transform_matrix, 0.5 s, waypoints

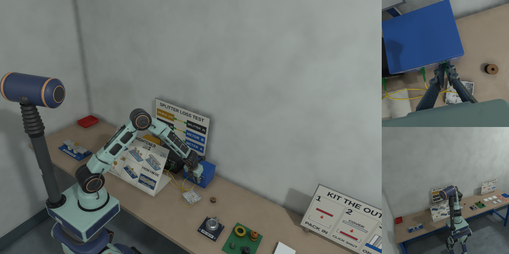R 558 -301 868, 42 -1 -91, -2 -100 0, 9. Base. Camera -498 -798 1977, 75 41 -53, 52 -85 8
matrix: 0.908 -0.019 0.418 0.558 -0.016 -1.000 -0.012 -0.301 0.419 0.004 -0.908 0.868; gripper: 0.009
base: 0.000 0.000 0.000

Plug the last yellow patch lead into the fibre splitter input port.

matrix: 0.913 -0.013 0.408 0.558 -0.012 -1.000 -0.006 -0.301 0.408 0.000 -0.913 0.868; gripper: 0.026
